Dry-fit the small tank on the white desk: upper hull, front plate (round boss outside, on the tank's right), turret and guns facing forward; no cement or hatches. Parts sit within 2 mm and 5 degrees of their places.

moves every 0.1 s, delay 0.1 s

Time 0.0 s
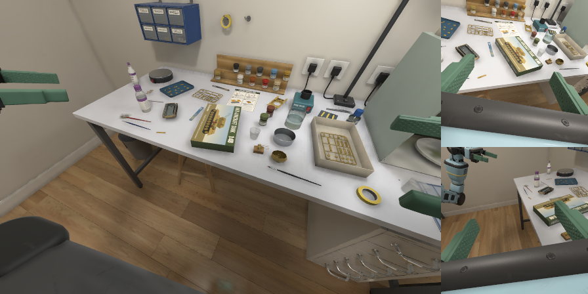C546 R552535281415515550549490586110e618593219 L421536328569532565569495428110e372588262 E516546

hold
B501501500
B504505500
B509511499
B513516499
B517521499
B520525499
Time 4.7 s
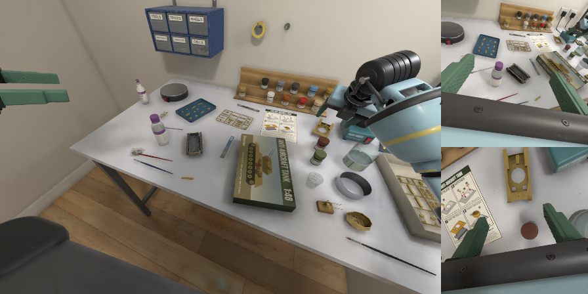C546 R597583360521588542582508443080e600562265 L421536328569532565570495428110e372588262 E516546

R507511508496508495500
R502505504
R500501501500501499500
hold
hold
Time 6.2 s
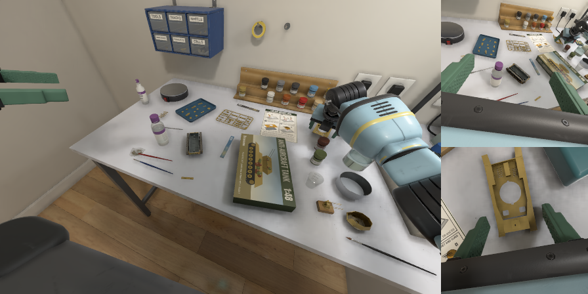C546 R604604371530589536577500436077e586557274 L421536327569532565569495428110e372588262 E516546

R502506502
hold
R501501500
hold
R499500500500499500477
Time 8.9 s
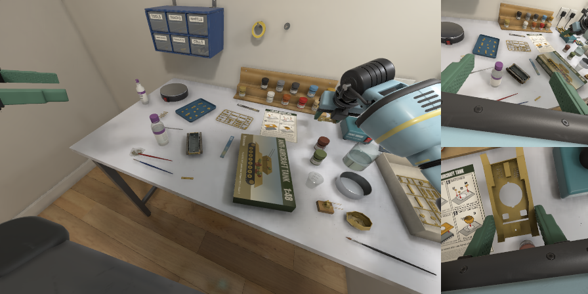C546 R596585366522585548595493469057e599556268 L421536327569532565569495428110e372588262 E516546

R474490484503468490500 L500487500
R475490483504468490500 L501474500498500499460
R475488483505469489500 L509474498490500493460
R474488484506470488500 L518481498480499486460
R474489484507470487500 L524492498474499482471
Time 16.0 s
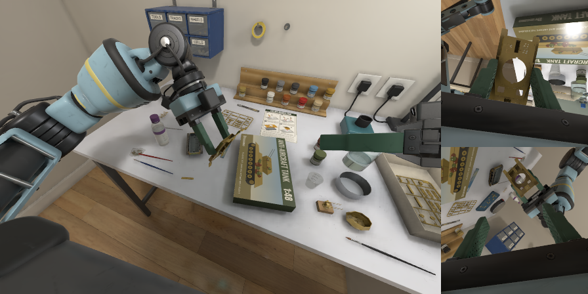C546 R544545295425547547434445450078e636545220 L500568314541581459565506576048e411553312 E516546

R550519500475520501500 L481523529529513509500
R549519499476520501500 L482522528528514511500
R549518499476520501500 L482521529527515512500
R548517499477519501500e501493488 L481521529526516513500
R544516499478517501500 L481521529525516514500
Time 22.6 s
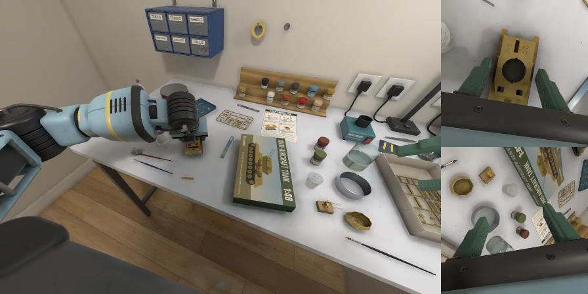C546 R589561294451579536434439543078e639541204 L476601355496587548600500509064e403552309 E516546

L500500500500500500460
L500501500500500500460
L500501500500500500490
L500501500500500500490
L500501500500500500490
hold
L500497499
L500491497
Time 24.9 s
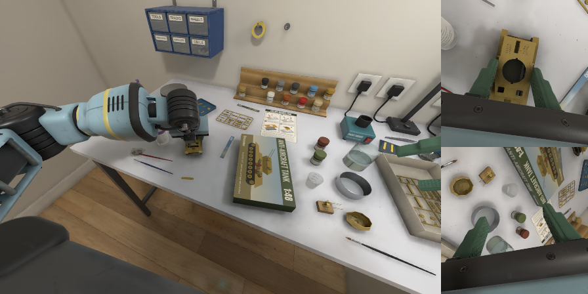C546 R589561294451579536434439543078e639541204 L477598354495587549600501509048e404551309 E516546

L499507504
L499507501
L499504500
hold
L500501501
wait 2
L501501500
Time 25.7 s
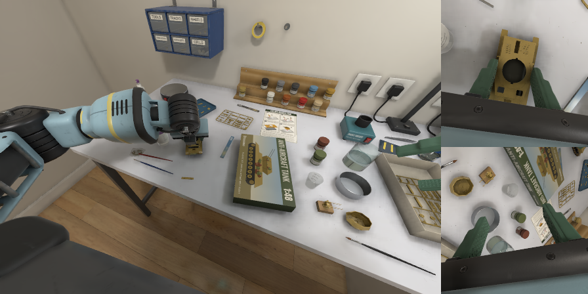C546 R589561294451579536434439543078e639541205 L476601356495586550600501509048e404553309 E516546

hold
L500501499
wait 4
L500501500500500500516
hold
hold
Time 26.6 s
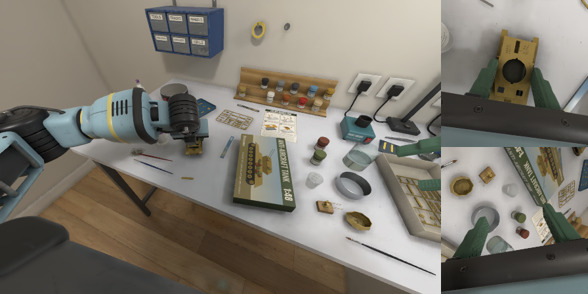C546 R589561294451579536434439543078e639541204 L477601355495586550600500509053e404553309 E516546

L500500500
L500498499
L500490494
L501481490e498488501
L502472487
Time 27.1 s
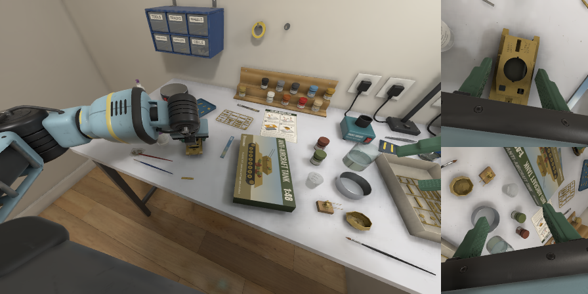C546 R589561294451579536434439543078e639541204 L476600354495586550600501509064e404552309 E516546

L502468486
L502473488
L501480492
L501489496
hold
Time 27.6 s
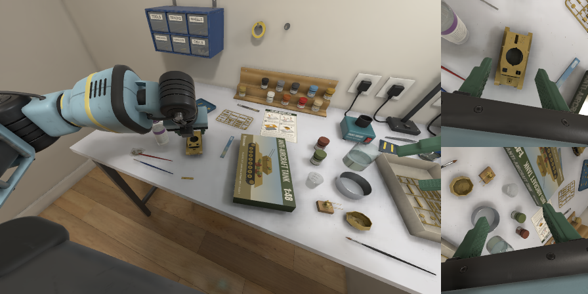C546 R589561294451579536434439543078e639541204 L477585348495586550600501509064e403545309 E516546

hold
hold
L500487500
L500473499499502501516
L500472495497512505500
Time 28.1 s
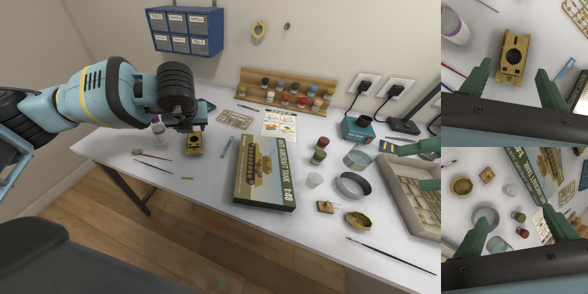C546 R589561294451579536434439543078e639541204 L477581348495586550600501509065e404544310 E516546

L499481492495522510500
L499492490494527513500e495488498
L499501489494530514500e497491498
L499505489493530514500
L499505490493530513500
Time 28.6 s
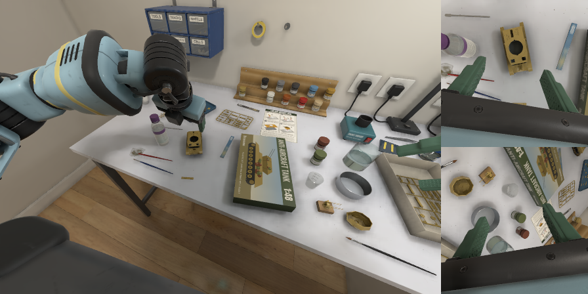C546 R589561294451579536434439543078e639541204 L477575343498590543591520463080e402538309 E516546

L498505490493530513500
L498505489494530512500
L499506489494531512500
L499506489494531512500
L499505489494532511500e498497499
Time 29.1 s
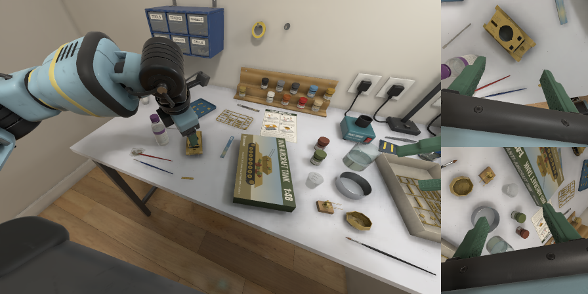C546 R589561294451579536434439543078e639541204 L476578337498594533549530418080e401537308 E516546

L498505490494532509500e497497498
L498505490494532509500e495500498
L499505489494532508500e496499498
L499505489494532508500
L499505490494532507500
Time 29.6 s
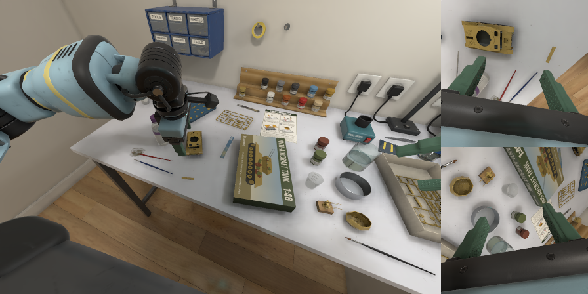C546 R589562294451579536434439543078e639542204 L475581331499597524488524404080e399537308 E516546

L499506489494533506500
L499505489495533506500
L499505489495533505500
L499505490495533504500
L499505490495533503500
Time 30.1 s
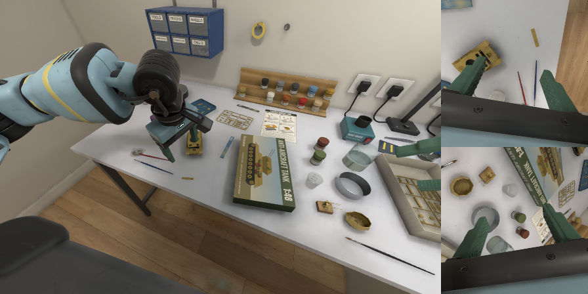C546 R589562294451579536434439543078e639542204 L474583325501599514431511428080e398538307 E516546

L499505490495533503500e498500499
L498505490496533503500
L498504490496533503500
L498504490495531502500
L499504491496528502500
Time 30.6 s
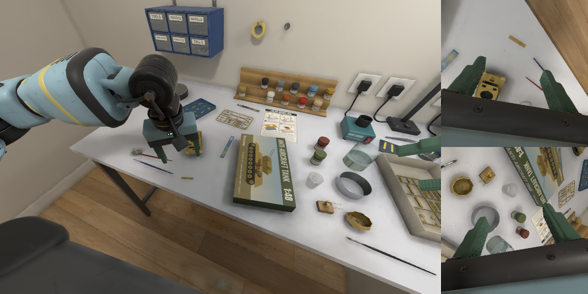C546 R589561294451579536434439543078e639541204 L474585320501600505402502482080e396539306 E516546

L499503493497521502500
L500502495498514501500
L500501498499507501500
hold
hold
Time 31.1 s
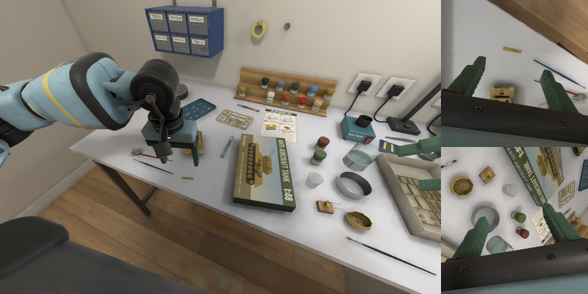C546 R589561294451579536434439543078e639541204 L473587317500600500401500511080e397540306 E516546

L499512499500499500486
L498524498e496508498
L498532498500499500500e496511498
L498532498500498500500
L499526498
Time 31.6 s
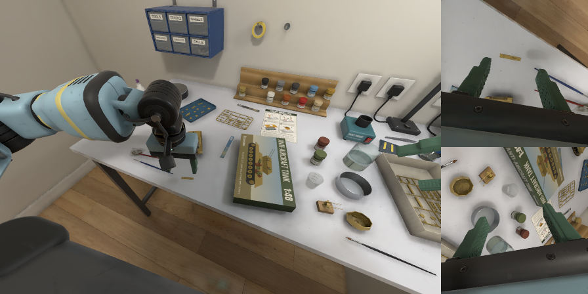C546 R589561294451579536434439543078e639541204 L472597316500600500400500510066e396543306 E516546

L499517499
L499509499
L500503500
hold
hold
L500500500500500500460
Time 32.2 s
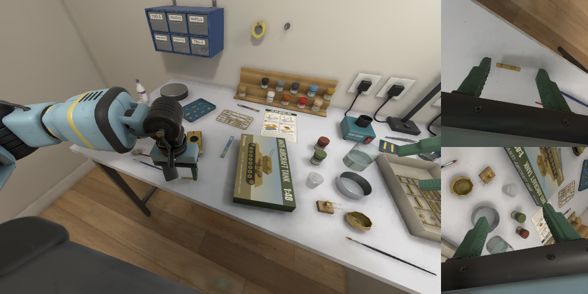C546 R589561294451579536434439543078e639541204 L472604316500600500400500509066e395547306 E516546

L500502500500500500460
L500504500500500500460
L500505500500500500464
L500505500
L500504500
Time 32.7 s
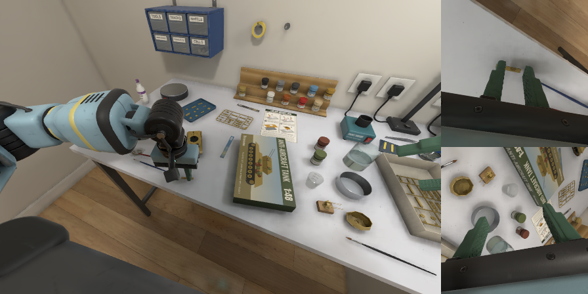C546 R589561294451579536434439543078e639541204 L472605315500600500400500509019e395548305 E516546

L500504500
L500503500
L500502500
L500502500
L500502500
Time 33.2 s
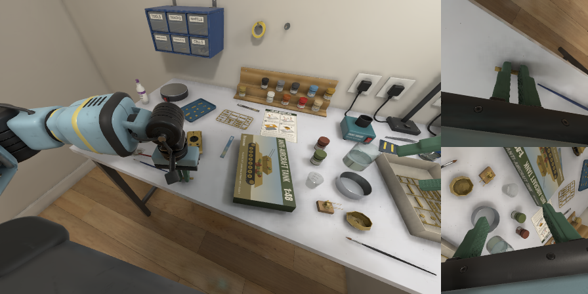C546 R589561294451579536434439543078e639541204 L472607315500600500400500509012e395549305 E516546

L500502500
hold
L500502499
hold
L500502500
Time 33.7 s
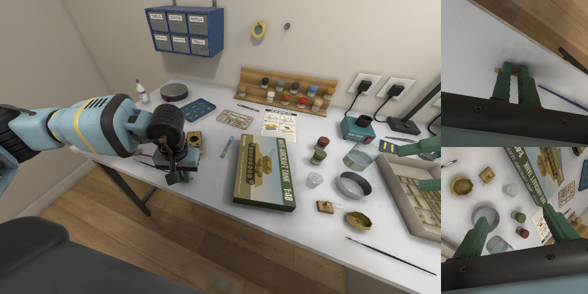C546 R589561294451579536434439543078e639541204 L472608315500600500400500509012e395549305 E516546

L500500500
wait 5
L500501500
L500501500500500500496
hold
hold
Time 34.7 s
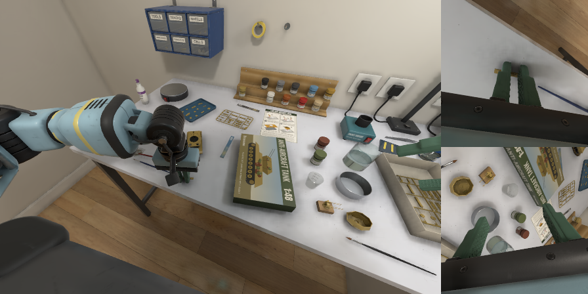C546 R589561294451579536434439543078e639541204 L472608315500600500400500509010e395549305 E516546

L500501500
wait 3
L500499500
L500496500
L500490500
L500483500
L500473500
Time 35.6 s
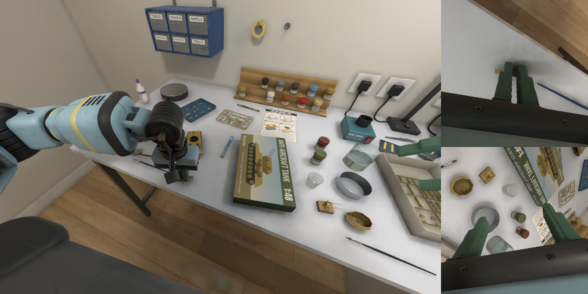C546 R589561294451579536434439543078e639541204 L472605315500600500400500509008e395549305 E516546

L501465500
L500465499499500500500
L500470499
L500478500
L500486500
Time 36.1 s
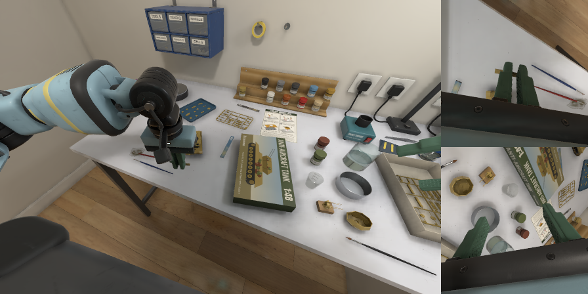C546 R589561294451579536434439543078e639541204 L472588315500600500400500509008e396542306 E516546

L500493500
L500498500
hold
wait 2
B497496502
B492488506
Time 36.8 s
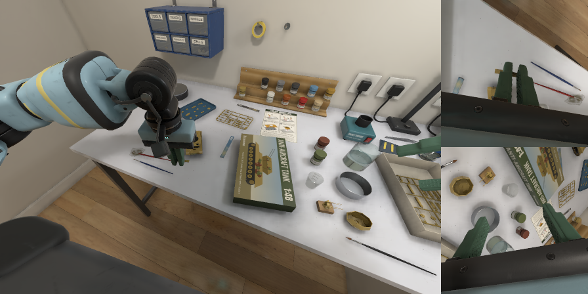C546 R589561294451579536434439543078e639541204 L472585315500600499400500509008e396540306 E516546

B487480510
B483474513
B481470515
B480469515
B481472514
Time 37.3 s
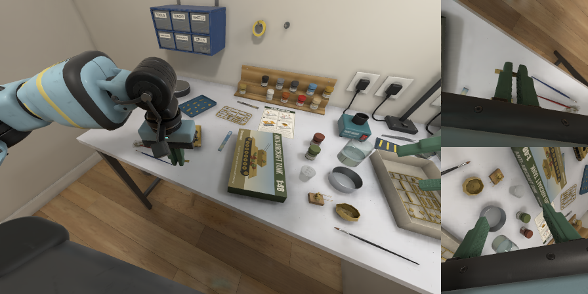C546 R589561294451579536434439543078e639541204 L472585315500600499400500509008e396540306 E516546

B485477512
B489484508
B495492504
hold
hold
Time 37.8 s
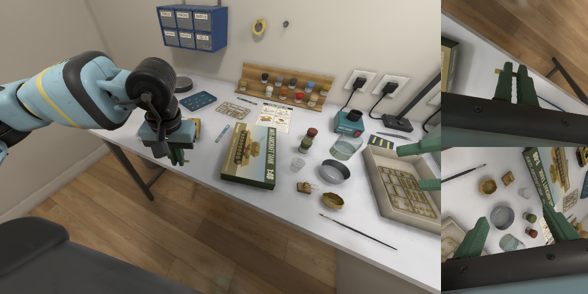C546 R589561294451579536434439543078e639541205 L472585315500600500400500509008e396540306 E516546

hold
hold
hold
hold
L500498500
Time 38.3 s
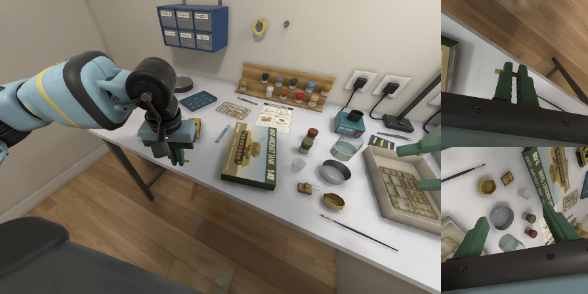C546 R589561294451579536434439543078e639541205 L472585315500600499400500509008e396540306 E516546

L500485500
L501473500499500498500
L504473501494498488500
L506480503488497477500
L506489506485496472500
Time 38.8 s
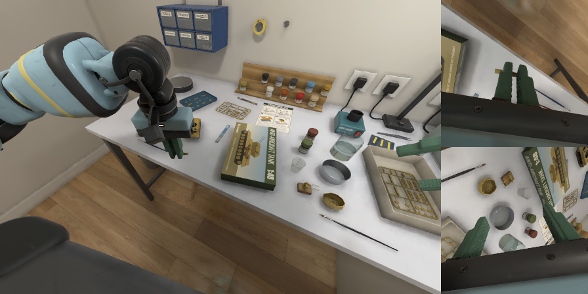C546 R589561294451579536434439543078e639541205 L473577316507600496401508507008e394538305 E516546

L507496506485495470500
L508499505485495470500e473519479
L507499506485495470500e476518479
L507498508484494470500e481520481
L506498508484493470500e484520482
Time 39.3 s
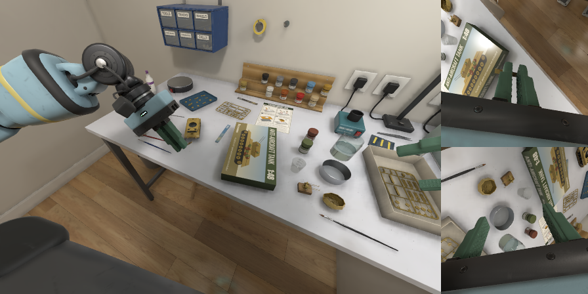C546 R589561294451579536434439543078e639541204 L477573318559576473420558489008e380548295 E516546

L506497508484491471500
L505496509484489472500
L504497511483487474500
L503497512482485475500
L503497512482483476500
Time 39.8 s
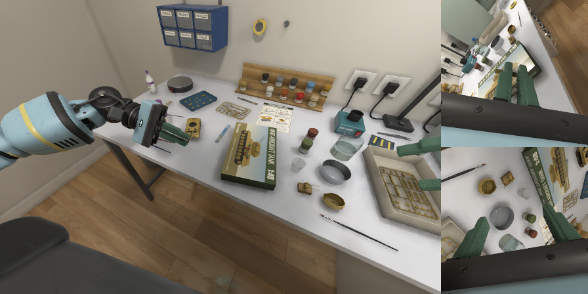C546 R589561294451579536434439543078e639541204 L480571324593525472464582455008e373559286 E516546

L502497512482482478500
L501498514481480480500
L501498515480478481500
L501499515481477482500
L500501515481477484500
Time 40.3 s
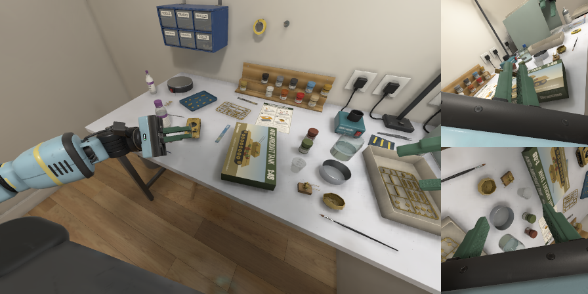C546 R589561294451579536434439543078e639541204 L481570331598482508518563425008e370570276 E516546

L500503515481476488500
L499504515481475490500
L497505515480474492500
L496506515480473494500e553565462
L495506515480472496500e558551474
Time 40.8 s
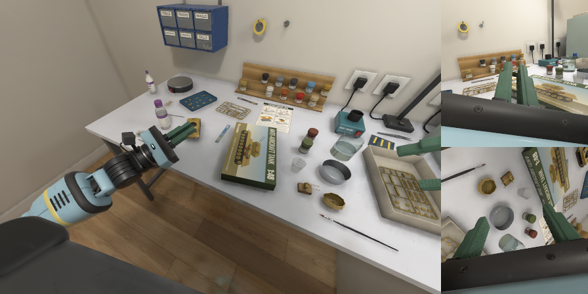C546 R589561294451579536434439543078e639541204 L480572340577475558563527428008e380599258 E516546

L494505517480470497500e559539489
L494506515480471499500e554525506
L494506513480471500500e553516518
L494508513481471500500e562513520
L495511512481472500500
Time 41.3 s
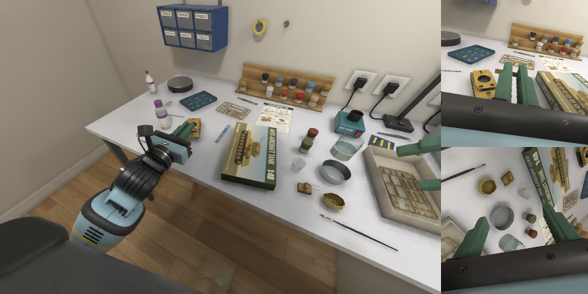C546 R589561294451579536434439543078e639541204 L477577348535504594594504465008e409618255 E516546

L497519513484477500500
L498526515489483500500
L498526513494491500500
L500519509
L500510505
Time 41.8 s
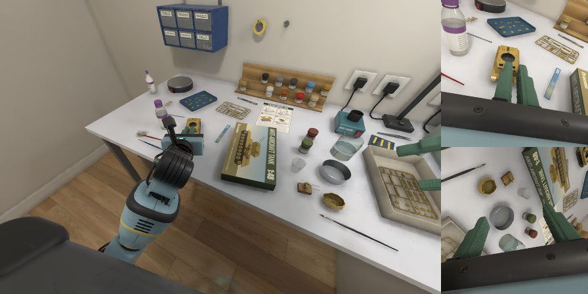C546 R589561294451579536434439543078e639541204 L474588355500528596600500500008e432620259 E516546

L501503501500500500500
hold
hold
L500505507
L500510513500499500500
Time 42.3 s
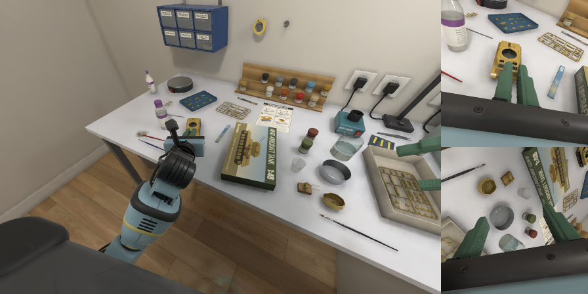C546 R589561294451579536434439543078e639541204 L474591356499528596600500501008e432621259 E516546

L500511513
L500508510499499500500
L500504506
hold
hold
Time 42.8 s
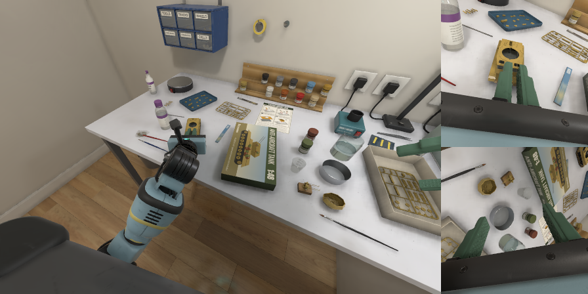C546 R589561294451579536434439543078e639541204 L475595362498529596600500502008e432620261 E516546

hold
L500501500
L499501502
L499502504
L500502505
L500501505
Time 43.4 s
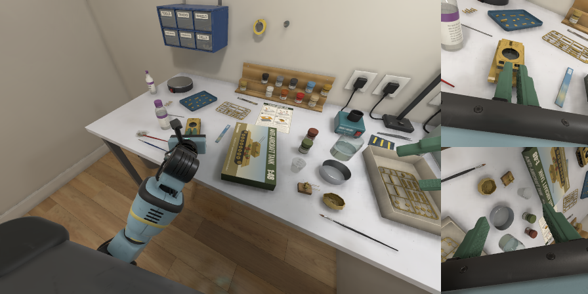C546 R589561294451579536434439543078e639541204 L474596363498529596600500502008e432620261 E516546

L500501505
L499502505
L499501504
L500501503
L500502503
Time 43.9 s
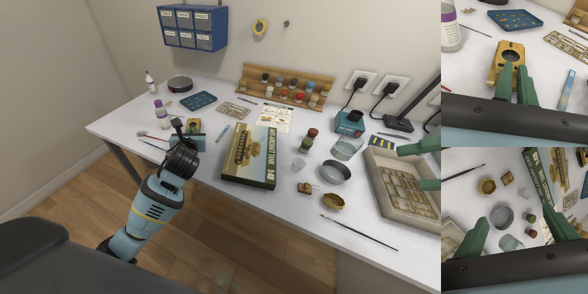C546 R589561294451579536434439543078e639541204 L474596365498529596600500502008e432619263 E516546

L500502502
L500502502
L500503501
Le501501496
hold
